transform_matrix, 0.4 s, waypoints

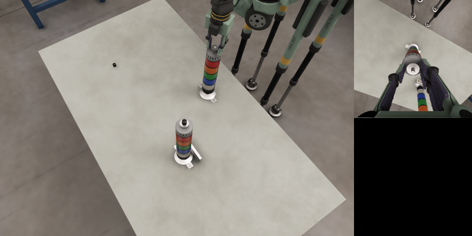R 517 65 327, 0 0 -100, -44 90 0, 36. Base. Camera 1010 578 1117, -24 -38 -89, -84 55 -1
matrix: -0.900 -0.435 0.001 0.517 -0.435 0.900 -0.002 0.065 0.000 -0.003 -1.000 0.327; gripper: 0.036
base: 0.000 0.000 0.000

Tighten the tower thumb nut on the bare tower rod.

matrix: -0.890 -0.456 0.001 0.517 -0.456 0.890 0.000 0.065 -0.001 -0.001 -1.000 0.327; gripper: 0.023
